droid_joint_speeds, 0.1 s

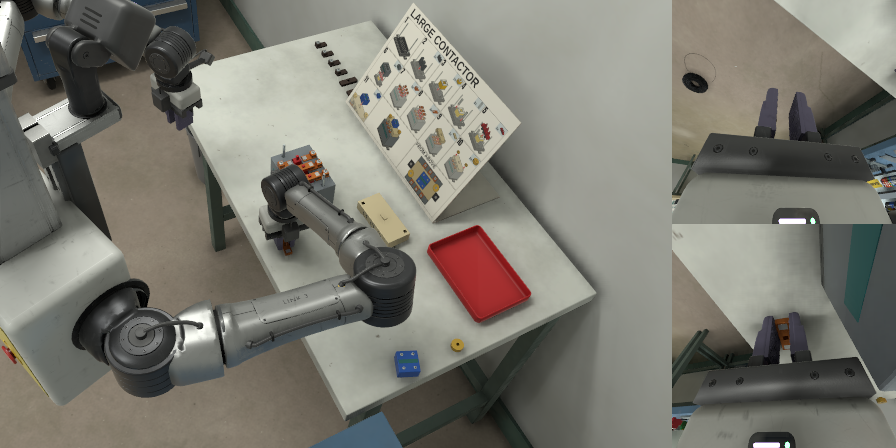R joints 90 30 -107 110 84 -75 15, 457 -92 14, 0 0 -100, 91 -41 0, 15. L joints 114 48 -109 122 103 -81 72, 430 198 175, 0 0 -100, 2 -100 0, 18. Torso joints 230. Base. Camera -124 -655 1188, 48 35 -81, 69 -72 9

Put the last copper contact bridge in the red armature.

[0.21, 0.00, 0.21, -0.01, 0.30, -0.23, 0.23, 0.92, 0.00, 0.00, 0.00, 0.00, 0.00, 0.00, 0.00, 0.81, 0.000, 0.000, 0.000, 0.00]
